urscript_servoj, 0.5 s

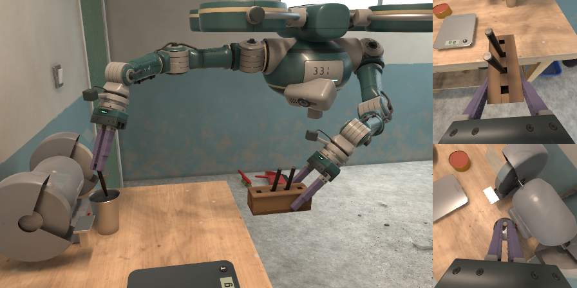R joints 73 89 -79 56 -89 58 5, 307 -641 186, 37 -27 -89, -60 -80 -1, 8. L joints 45 -9 -52 58 60 -63 132, 356 -169 83, 1 -68 -73, -100 0 0, 60. Torso joints 671. Camera 1078 -477 497, -93 15 -33, 16 99 0
servoj([1.2804, 1.5465, -1.3787, 0.9783, -1.5577, 1.0092, 0.0911]) # right
rq_move(229) # right
servoj([0.7876, -0.1534, -0.9069, 1.0084, 1.0460, -1.0973, 2.2960]) # left
rq_move(64) # left
set_torso([0.671])

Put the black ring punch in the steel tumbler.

servoj([1.0614, 1.4455, -1.5002, 0.8667, -1.3477, 0.7206, 0.0424]) # right
rq_move(255) # right
servoj([0.7866, -0.1513, -0.9040, 1.0108, 1.0505, -1.0951, 2.2918]) # left
rq_move(96) # left
